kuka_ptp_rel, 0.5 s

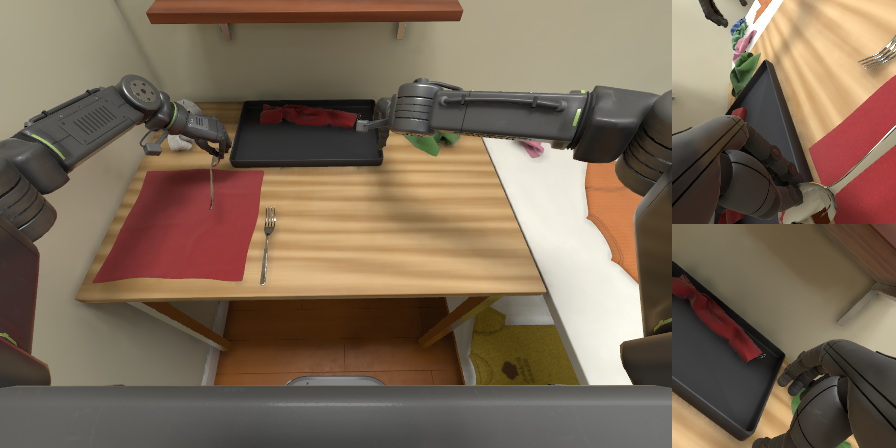R joints 91 34 -106 96 39 -55 84, 631 -97 1014, 21 7 -97, 98 3 21, 49, tips 12 8 104, 18 70 105, 3 70 105, -11 71 102, -23 73 91. L joints 76 42 -87 52 121 -56 -86, 644 280 943, 23 5 -97, -21 98 0, 0, tips 12 -31 105, 20 -40 105, 6 -41 104, -8 -36 47, -18 -35 43. Torso joints 780. Base. Head 0 57. Camera 120 -2 1437, 54 0 -84, 0 -100 0

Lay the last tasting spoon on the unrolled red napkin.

R: PTP_REL {A1 0.11, A2 0.49, A3 0.01, A4 0.70, A5 -0.22, A6 -0.13, A7 0.22}
L: PTP_REL {A1 0.20, A2 0.58, A3 -0.23, A4 1.42, A5 -0.38, A6 0.50, A7 0.84}
SET_base({forward -21.0, left -11.0, turn_left 0.00})
